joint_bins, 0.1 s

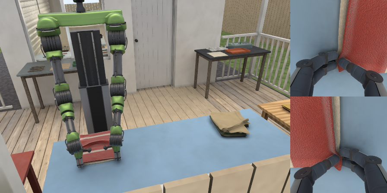R joints -10 24 37 7 -103 9, 463 -141 816, -5 0 -100, 100 0 -5, 0, tips 0 -7 141, 12 9 144, -12 11 144. L joints -14 28 29 10 -100 12, 468 106 816, -5 0 -100, -100 0 5, 0, tips 0 8 142, 12 -9 145, -12 -10 145. Torso joints 820. Base. Camera 1605 75 1857, -87 19 -45, 23 97 -4

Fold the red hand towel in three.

128 127 131 128 126 128 0 128 128 128 128 128 128 128 128 128 128 127 129 128 128 128 0 128 127 128 128 128 128 128 128 128 128 128 128 128
